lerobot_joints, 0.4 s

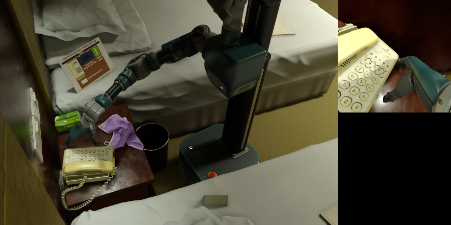R joints 56 29 -61 65 33 -65 53, 703 -186 33, -6 2 -100, 95 -29 -6, 96, tips 15 -10 123, 23 101 125, 4 104 125, -12 104 122, -28 103 103. Torso joints 442. Base. Camera 791 813 1212, -34 -60 -72, -87 49 -1
{"j1.pos": 56.5, "j2.pos": 28.6, "j3.pos": -60.6, "j4.pos": 64.9, "j5.pos": 32.7, "j6.pos": -65.3, "j7.pos": 52.6, "grip.pos": 100, "thumb_x.pos": 14.9, "thumb_y.pos": -10.2, "thumb_z.pos": 123.4, "index_x.pos": 23.5, "index_y.pos": 101.4, "index_z.pos": 125.2, "middle_x.pos": 4.3, "middle_y.pos": 104.2, "middle_z.pos": 125.2, "ring_x.pos": -12.5, "ring_y.pos": 104.5, "ring_z.pos": 121.6, "little_x.pos": -28.0, "little_y.pos": 103.0, "little_z.pos": 103.1, "t1.pos": 441.9, "forward.pos": 0.0, "left.pos": 0.0, "turn_left.pos": 0.0}

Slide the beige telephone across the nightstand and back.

{"j1.pos": 57.4, "j2.pos": 25.5, "j3.pos": -60.9, "j4.pos": 61.0, "j5.pos": 32.0, "j6.pos": -62.0, "j7.pos": 50.6, "grip.pos": 99, "thumb_x.pos": 15.0, "thumb_y.pos": -10.3, "thumb_z.pos": 123.3, "index_x.pos": 22.5, "index_y.pos": 95.4, "index_z.pos": 126.2, "middle_x.pos": 4.2, "middle_y.pos": 104.8, "middle_z.pos": 125.3, "ring_x.pos": -12.4, "ring_y.pos": 104.7, "ring_z.pos": 121.5, "little_x.pos": -28.0, "little_y.pos": 102.5, "little_z.pos": 103.5, "t1.pos": 441.9, "forward.pos": -0.2, "left.pos": -0.1, "turn_left.pos": -0.1}
